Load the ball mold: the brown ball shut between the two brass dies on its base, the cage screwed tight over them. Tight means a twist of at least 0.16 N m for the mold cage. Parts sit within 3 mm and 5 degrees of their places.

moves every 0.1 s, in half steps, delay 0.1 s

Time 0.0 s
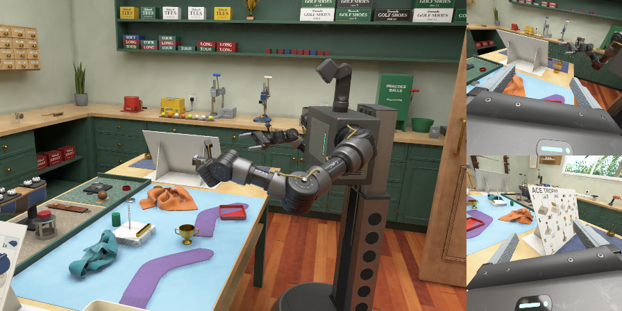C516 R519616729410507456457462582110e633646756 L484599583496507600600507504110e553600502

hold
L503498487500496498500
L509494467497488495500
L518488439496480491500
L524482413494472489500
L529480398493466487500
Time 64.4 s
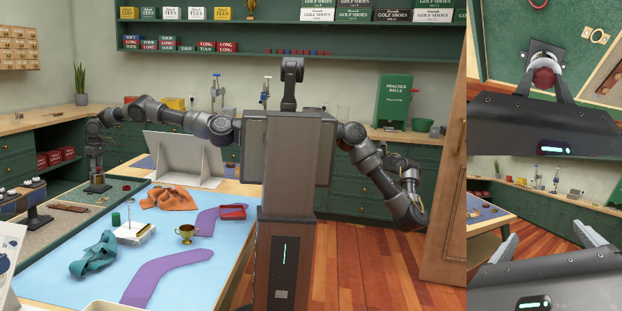C516 R667616683470507595588462530110e675646567 L340644669500600500479500402041e404562644

L500498500500568500500
L500500500500596500500
L500500500500608500500
L500500500500610500500
L500500500500612498500
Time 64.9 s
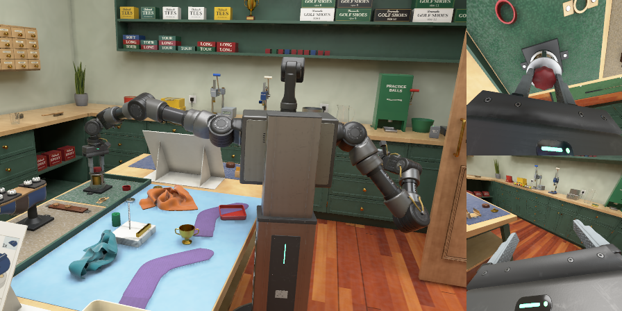C516 R667616683470507595588462530110e675646567 L340644669500600499424500434041e404559643

L500500500500610498500
L500500500500612498500
L500500500500612498500
L500500500500612498500
L502500500500610498500
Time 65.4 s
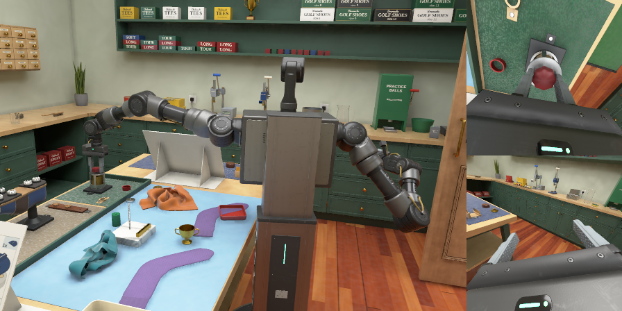C516 R667616683470507595588462530110e675646567 L340644669500600500405500530041e405556643

L502500500500612498500
L502500500500612498500
L502500500500610498500
L502500500500610498500e497522505
L502500500500612498500
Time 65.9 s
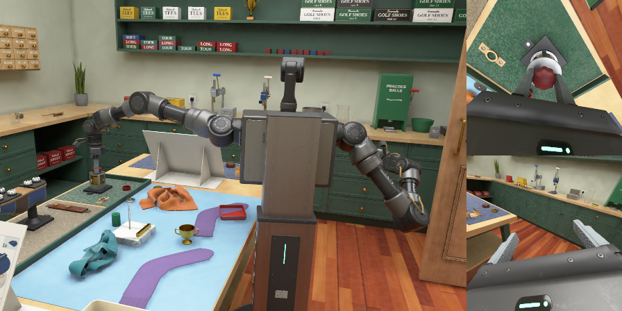C516 R667616683470507595588462530110e676646567 L340645669500600500485500599041e406557644

L502500500498612498500
L502500500498610500500
L502500500500610500500
L502500500500610500500e495518497
L502500500500610500500e498508500
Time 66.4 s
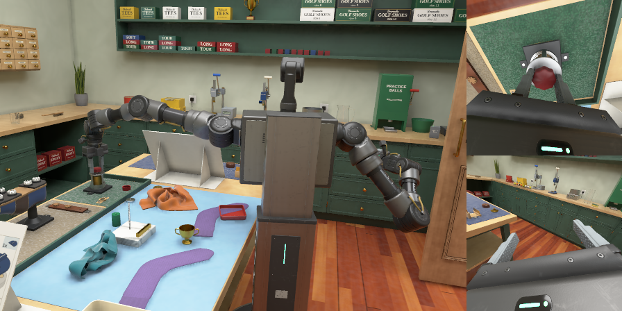C516 R667616683470507595588462530110e676646567 L340645669500600500576500565041e404563644

L502500500500612500500e500500502
L502500500500612500500e500500502
L502500500500610500500e500500502
L502500500500610500500e500502500
L502500500500610500500e500500502
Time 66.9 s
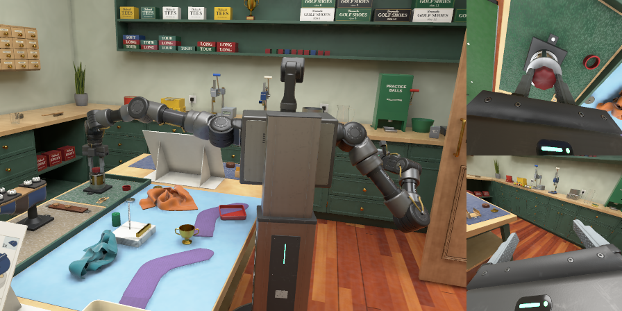C516 R667616683470507595588462530110e676646567 L340645669500600500598500480041e404564644

L502500500500610500500e500500502
L502500500500612500500e502496500
L502500498500612500500e500500502
L502500498500612500500e500500500
L500500498500612498500e498502500
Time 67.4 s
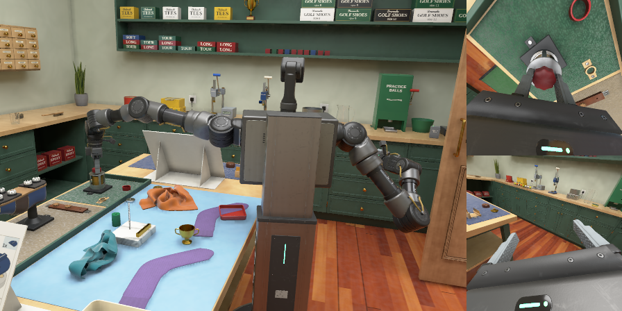C516 R667616683470507595588462530110e676646567 L340645669500600500535500406041e404564644

L500500500500612498500
L500500500500612500500e494522491
L500500500500610500500
L500500500500604500500
L500500500500568500500
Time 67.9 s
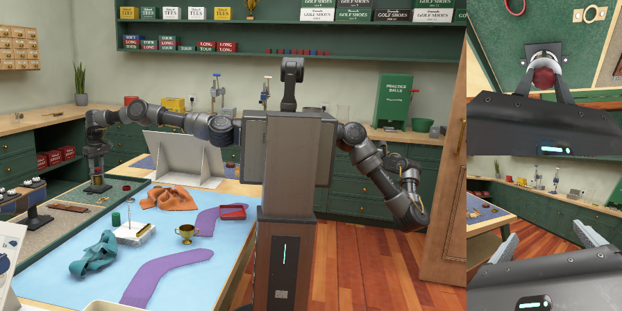C516 R667616683470507595588462530110e676646567 L340645669500600500439500421041e403568643

L500500500500526500514
hold
hold
hold
hold
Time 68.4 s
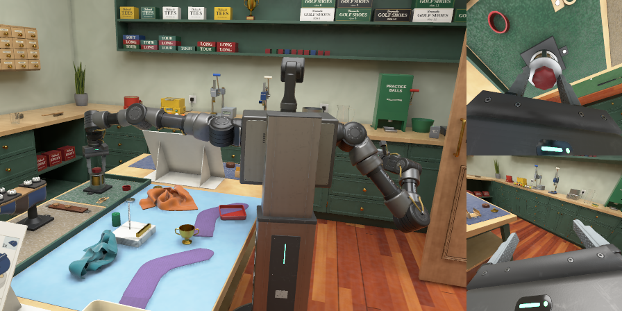C516 R667616683470507595588462530110e676646567 L340645669500600500418500443055e402571641

hold
L502500500500484500500
L502500500500464500500
L500500500500434500500e507474515
L500500500500408500500
L500498500500394500500
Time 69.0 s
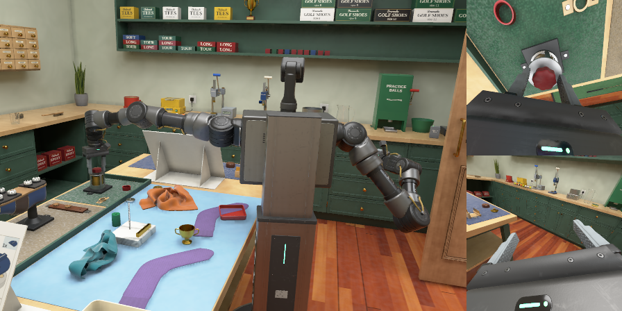C516 R667616683470507595588462530110e676646567 L340645669500600500435500424055e403568642

L500498502500390500500
L500500500500390500500
L500500500498392500500
L500500500498392500500
L500500500500392502500
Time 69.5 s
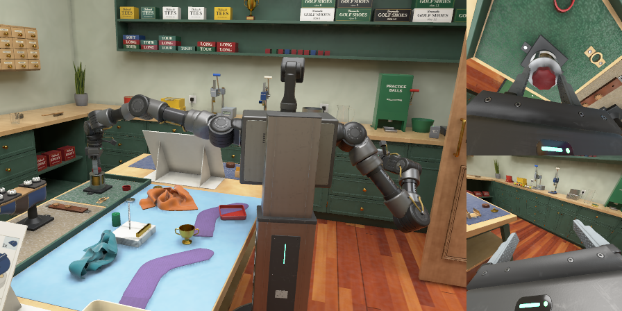C516 R667616683470507595588462530110e676646567 L340645669501600500527500404055e405561645

L500498500500392502500
L500498500500392500500
L498500500498392500500
L498500500498392500500
L500500500500392500500
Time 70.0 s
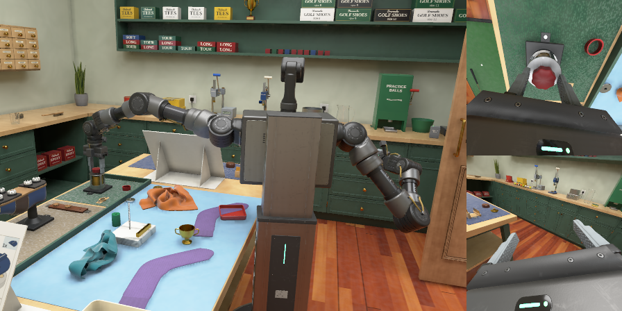C516 R667616683470507595588462530110e676646567 L340645669500600500595499470055e405557644

L500500500500392500500
L500500500498390500500
L500500500498392500500
L500500500498392502500
L500500500500392502500
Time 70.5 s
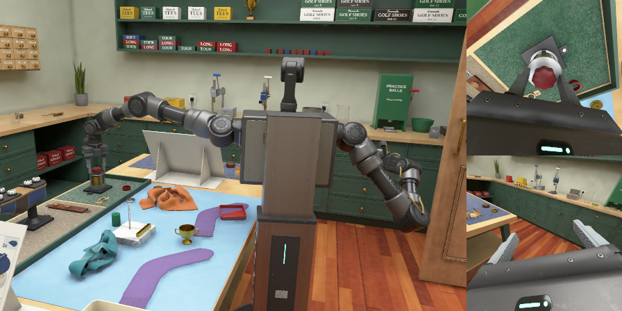C516 R667616683470507595588462530110e676646567 L340645669501600500571500571055e405558643

L500498498500392500500
L500500498500390500500
L500500500498392500500
L500500502498392500500
L502500500500392500500
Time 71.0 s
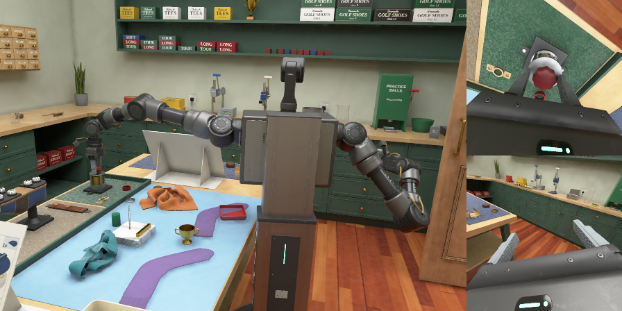C516 R667616683470507595588462530110e676646567 L340645669500600500490500599055e404561643

L502500500500392500500
L502500498500392500500
L500500500500392500500e501508504
L500500500500392500500e502500502
L500498500500390500500e502498502
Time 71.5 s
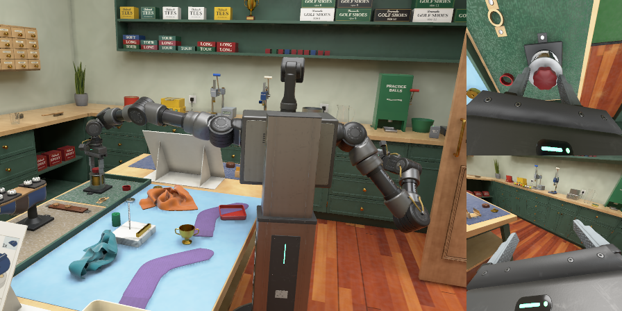C516 R667616683470507595588462530110e676646567 L340645669500600500411500546055e404565644

L500498500500390500500e500502502
L500500500500398500500e500500500
L500500500500434500500
hold
L500500500500496500500
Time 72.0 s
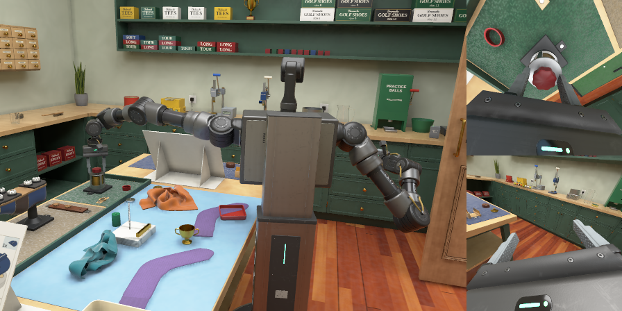C516 R667616683470507595588462530110e676646567 L340645669500600500408500461055e404565644

L500500500500500500477
hold
hold
hold
hold
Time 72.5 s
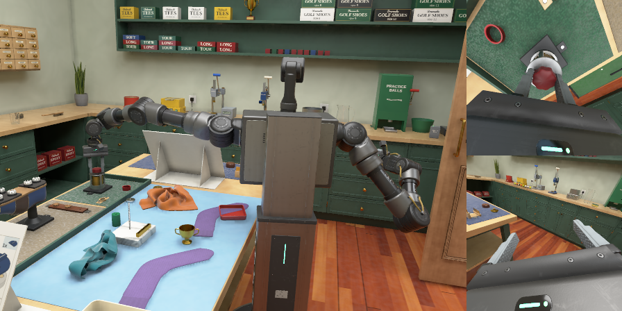C516 R667616683470507595588462530110e676646567 L340645669500600500408500461041e404565644

hold
L500500500500516500500
L500500500500536500500
L500500500500566500500
L500500500500594500500
L502500500500606500500
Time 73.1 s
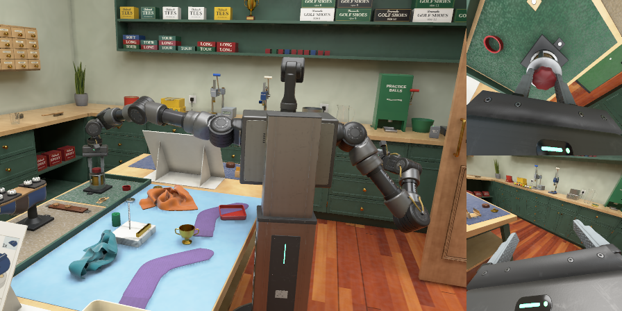C516 R667616683470507595588462530110e676646567 L340645669500600500401500486041e404564644

L502500500500610500500
L502500500500608500500
L502500500500608500500
L502500500500608498500
L502500500500610498500
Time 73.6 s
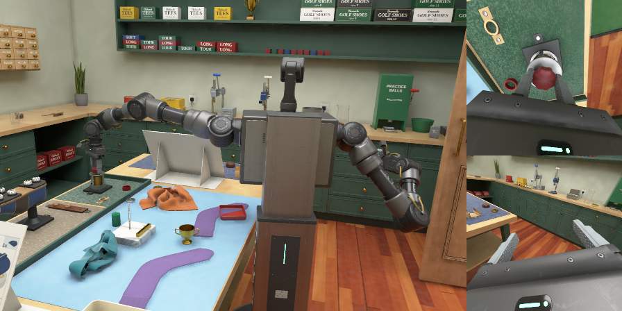C516 R667616683470507595588462530110e676646567 L340645669500600500441500581041e405558642

L502500500500608500500
L502500500500608500500
L502500500500608500500
L502500500500610500500
L502500500500608500500
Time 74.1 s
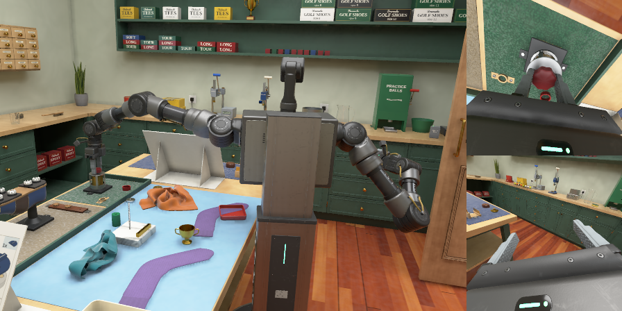C516 R667616683470507595588462530110e676646567 L340645669500600500525500597041e405557643

L502500500500608500500
L502500498500608500500
L502500498500608500500
L502500498500608500500e497522505
L502500498500608500500
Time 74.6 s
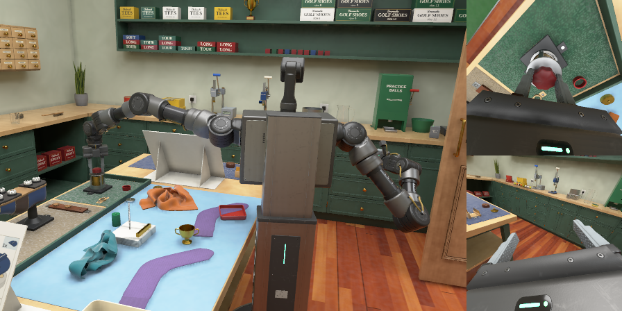C516 R667616683470507595588462530110e676646567 L340646669500600500597500523041e405559645

L502500498500610500500
L502500498500610500500
L502500498500608500500e496516499
L502500498500608500500e498508498
L502500498500608500500e500502498
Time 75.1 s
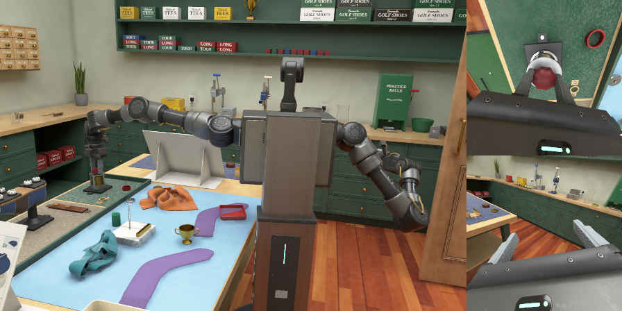C516 R667616683470507595588462530110e676646567 L340646669500600500572500431041e404564644

L502500498500608500500e500498502
L500500500500610500500e500498502
L500500500500610500500e500502498
L500500500500610500500
L500500500500610500500
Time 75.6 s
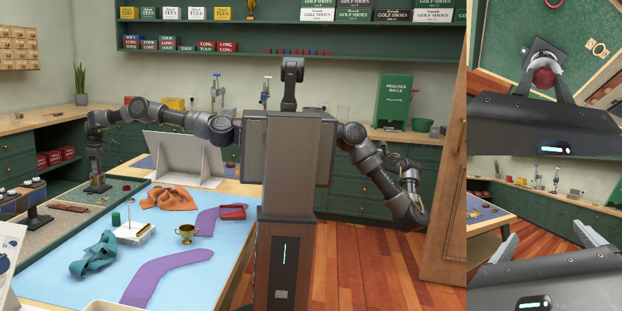C516 R667616683470507595588462530110e675646567 L340646669500600500482500402041e404565644

L500500500500608500500
L500500498500600500500
L500500498500564500500
L500500500500524500514
hold
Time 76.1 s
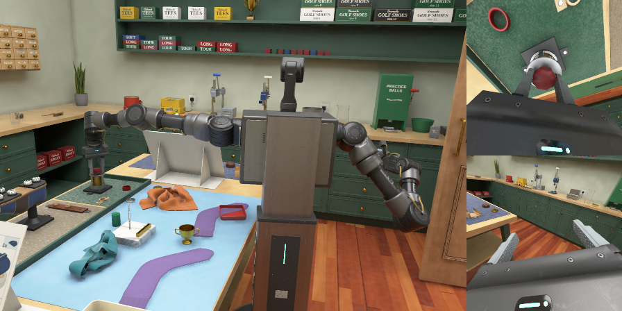C516 R667616683470507595588462530110e676646567 L340646669500600500418500442041e402572641

hold
hold
hold
hold
L500500500500484500500
L500500500500464500500
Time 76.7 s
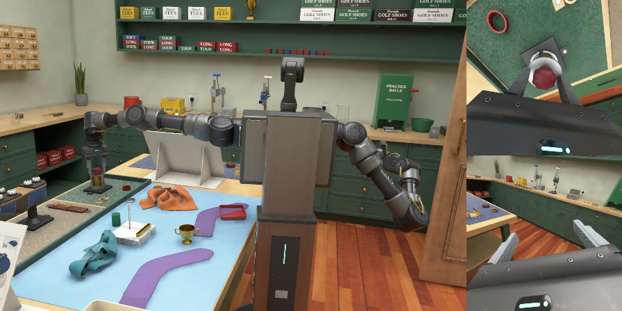C516 R667616683470507595588462530110e675646567 L340646669500600500419500442055e402571641

L500500500500434500500
L500498500500408500500
L500498502500396500500e513456522
L502500500500392500500
L502498500498392500500
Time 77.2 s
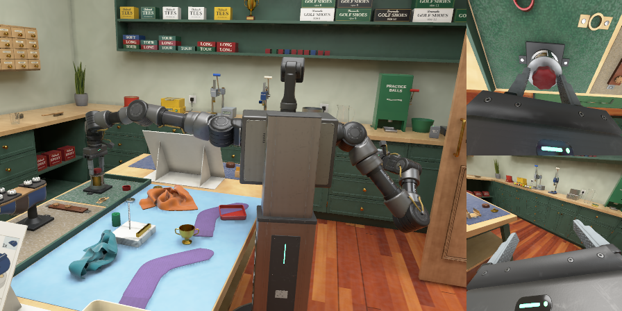C516 R667616683470507595588462530110e676646567 L340646669500600500469500405055e404566644

L500498498498392500500
L500500500500392500500
L500500500500392502500
L500500500498392502500
L500498500498392500500
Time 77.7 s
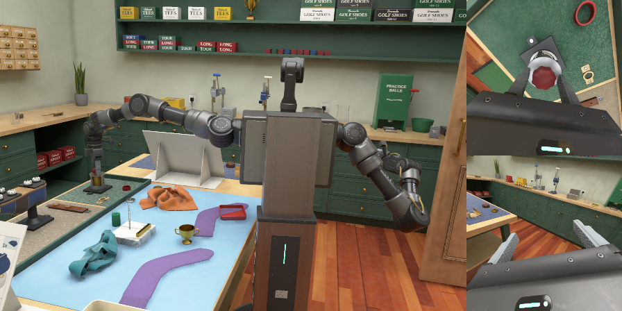C516 R667616683470507595588462530110e676646567 L340646669500600500569500428055e406558645

L500500500500394500500
L500500500500392500500
L500500500500392500500
L500500500498392500500
L500500500498392500500
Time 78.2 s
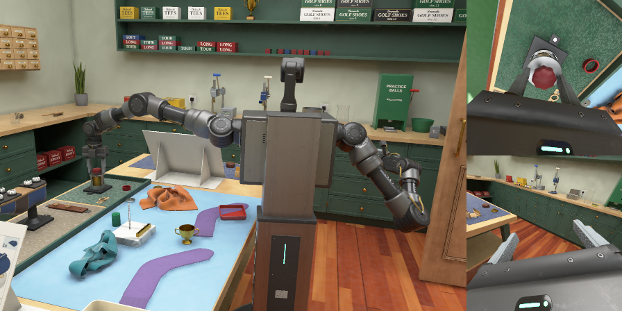C516 R667616683470507595588462530110e676646567 L340646669501600500598499517055e405557643

L500500500498390502500
L500500500500392502500
L500500500500392500500
L500500500500392500500
L500500500498392500500
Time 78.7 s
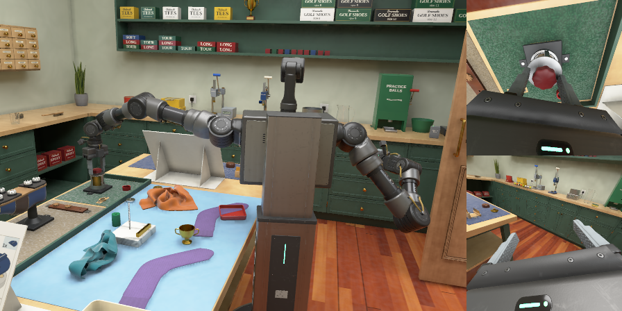C516 R667616683470507595588462530110e676646567 L340646669500600500549500587055e404559642

L500500502498392500500
L500500500500392500500
L500500500500392500500
L502498498500392500500
L502498500500392500500e503506505
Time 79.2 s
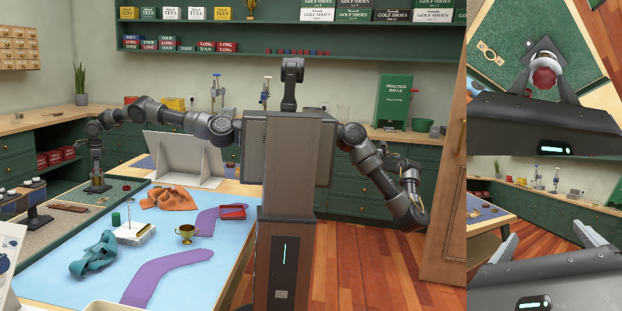C516 R667616683470507595588462530110e676646567 L340646669500600500445500584055e404565644

L500500500500392500500e500504502
L500500500498390500500e498502502
L500500500498392500500e500498502
L500498502500390500500
L500500500500398500500e500500500
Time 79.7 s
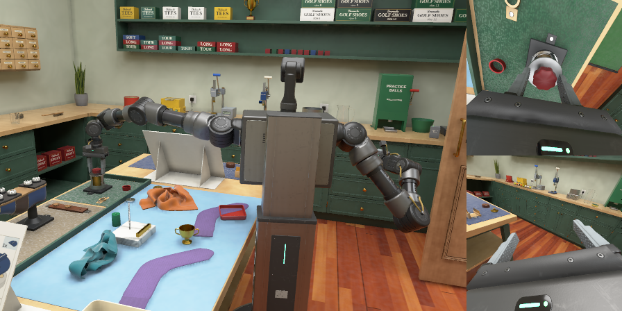C516 R667616683470507595588462530110e676646567 L340646669500600499400500501055e404565644

L500500498500434500500
hold
hold
L500500500500500500477
hold
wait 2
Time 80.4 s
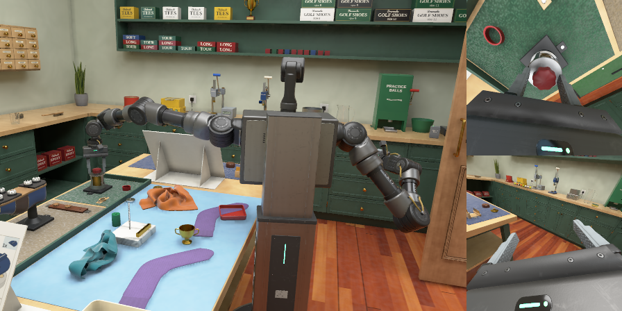C516 R667616683470507595588462530110e676646567 L340646669500600500407500463055e404565644

hold
hold
hold
hold
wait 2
L500500500500516500504
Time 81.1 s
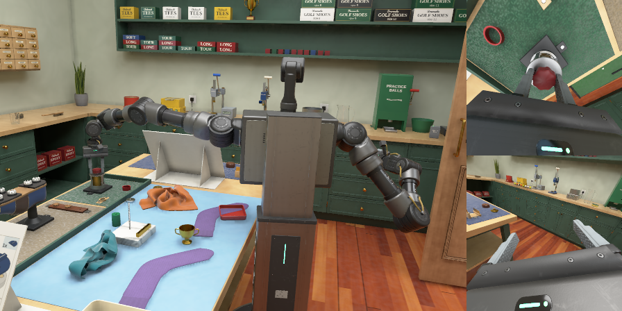C516 R667616683470507595588462530110e676646567 L340646669500600500407500463041e404565644

L500500500500536500500
L500500500500566500500
L500500500500590500500
L500500502500602500500
L502500502500608500500
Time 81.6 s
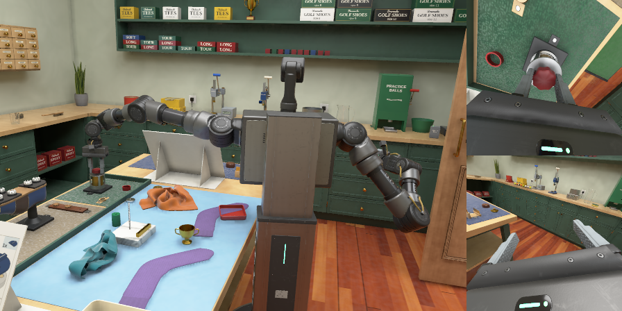C516 R667616683470507595588462530110e676646567 L340646669500600500403500525041e404562643

L502500500500608500500
L502500500500608498500
L502500500500606498500
L502500500500604498500
L502500500500606498500
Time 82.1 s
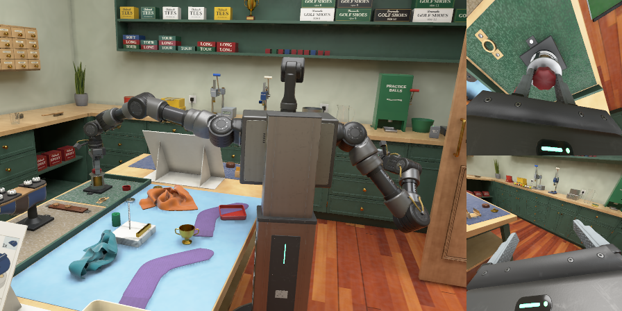C516 R667616683470507595588462530110e676646567 L340646669500600500465500594041e405558643

L502500500500608498500
L502500500500606500500
L502500500500606500500
L502500500500606500500
L502500500500606500500
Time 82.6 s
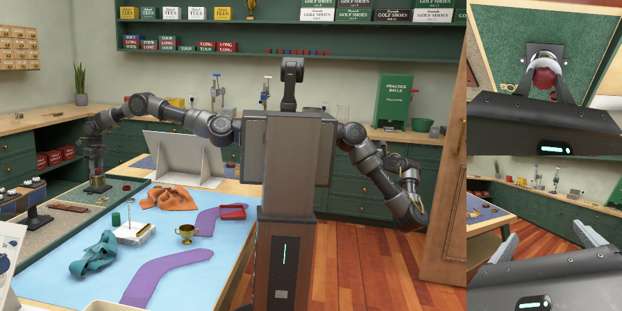C516 R667616683470507595588462530110e676646567 L340646669500600500558500582041e405557644

L502500500500606500500
L502500498500608500500
L502500498500608500500
L502500498500606500500
L502500498500606500500
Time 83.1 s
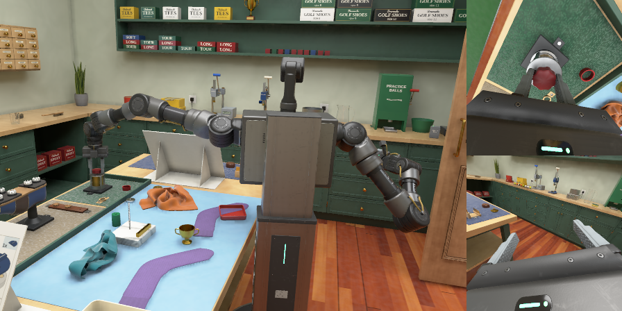C516 R667616683470507595588462530110e676646567 L340646669500600500600500508041e405559645

L502500498500606500500
L502500498500606500500e495522495
L502500498500608500500e497512495
L502500498500606500500e498506500
L500500498500606500500e498504500
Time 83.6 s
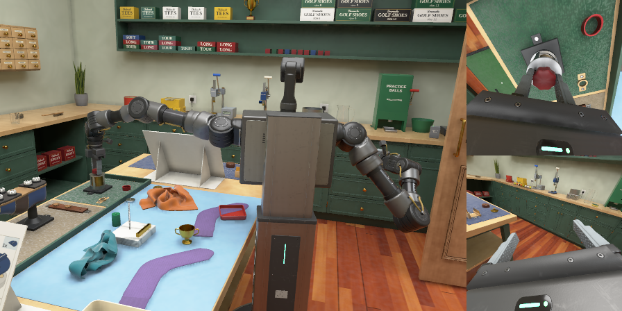C516 R667616683470507595588462530110e676646567 L340647669500600500556500417041e404564645

L500500498500606500500e500500500
L500500498500606500500e500500498
L500500500500608500500e500502498
L500500500500604500500
L500500500500588500500
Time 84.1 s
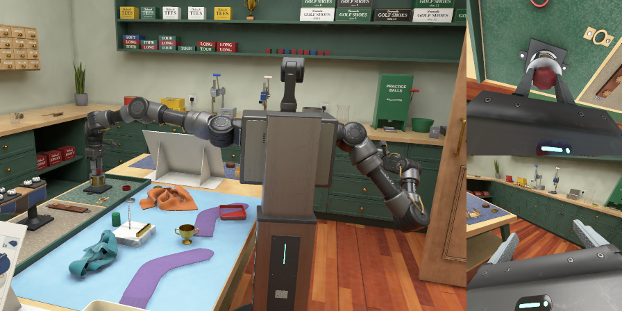C516 R667616683470507595588462530110e676646567 L340647669500600500464500407041e404565644

L500500500500572500500
L500500500500564500500
L500500500500558500500
L500500498500538500500
hold
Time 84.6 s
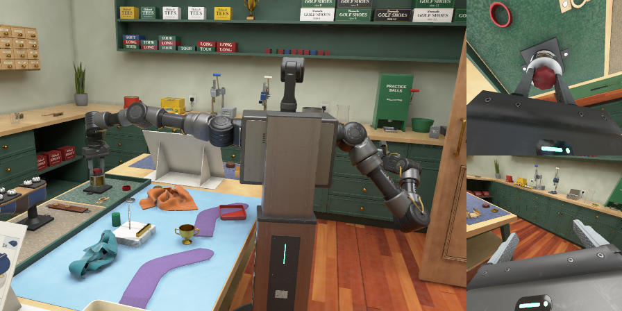C516 R667616683470507595588462530110e676646567 L340647669500600500422500437041e402570642

hold
hold
hold
L500500500500500500539
hold
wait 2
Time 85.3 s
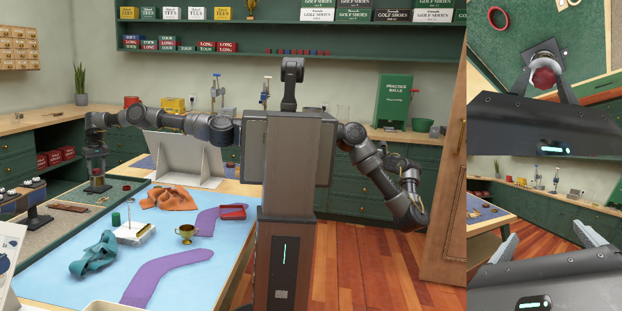C516 R667616683470507595588462530110e676646567 L340647669500600500421500438059e402570641

hold
hold
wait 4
L502490500
L502474500
L504454499500498500500
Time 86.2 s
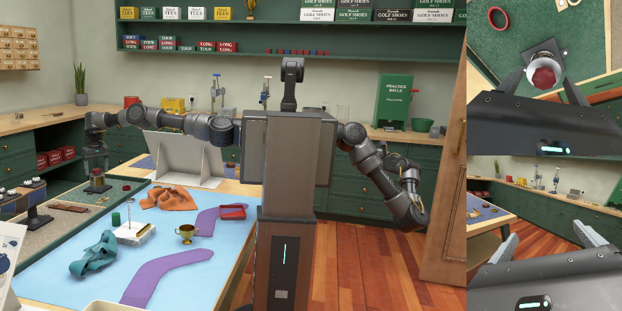C516 R667616683470507595588462530110e676646567 L340646669500600500421500438080e402570641

L512434498500494500500
L527432490498488500500e519434521
L545444482498478498500e540412555
L557452480500470498500
L557458480500468500500
